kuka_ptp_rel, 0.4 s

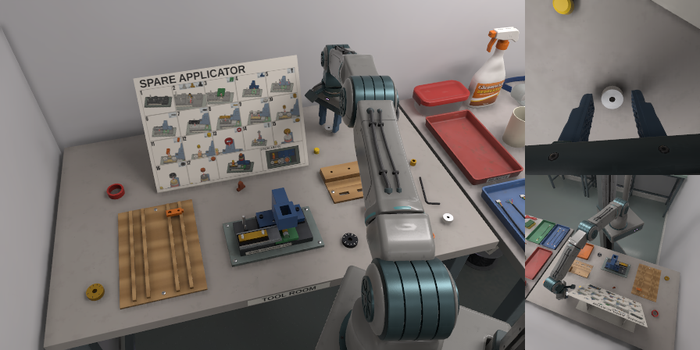R joints 64 74 2 40 -1 66 -132, 382 -634 827, 0 0 -100, 94 -35 0, 41. Torso joints 539. Base. Camera 102 371 1677, 31 -62 -72, -90 -43 -2

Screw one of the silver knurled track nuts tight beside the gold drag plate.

PTP_REL {A1 -0.02, A2 0.47, A3 0.02, A4 0.17, A5 -0.03, A6 -0.63, A7 0.04}
